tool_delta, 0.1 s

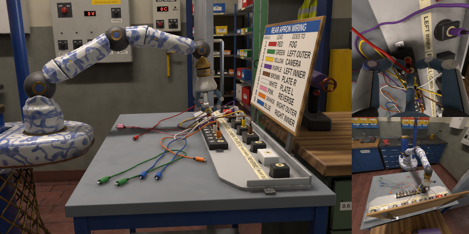R 128 286 1320, 12 99 1, 75 -9 -65, 26, tips 0 -20 133, 18 10 132, -20 11 133. Base. Camera 1203, -1 22 97, 100 3 0

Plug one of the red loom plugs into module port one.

R502494472500500500499t500500500i500500500m501500500
